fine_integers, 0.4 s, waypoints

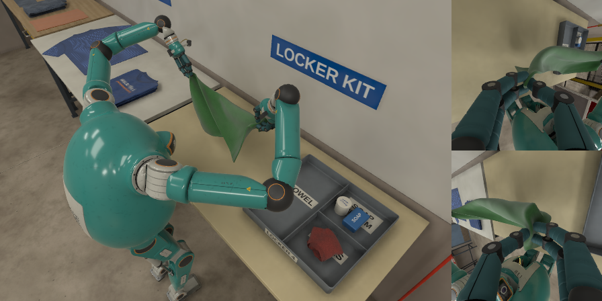R 461 -198 1137, 10 56 -82, 3 -83 -56, 1, tips 0 -3 145, 12 17 144, -12 14 146. L 462 251 1139, 9 -57 -82, -4 -82 57, 0, tips 0 6 145, 12 -5 147, -12 -2 147. Base. Camera -166 -784 1856, 43 55 -72, 76 -64 -3
46128,-19820,113672,-25373,50,-1407,127,0,-273,14465,1151,1733,14394,-1152,1396,14616,46228,25053,113947,25353,-197,1343,0,0,598,14492,1152,-459,14656,-1152,-244,14668,0,0,0

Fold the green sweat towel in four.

46131,-19814,113671,-25363,54,-1410,0,0,2238,12757,1152,299,13877,-1151,-848,13656,46233,25061,113939,25356,-163,1350,22,0,-2046,12829,1151,1708,13418,-1151,1933,13415,8,8,1
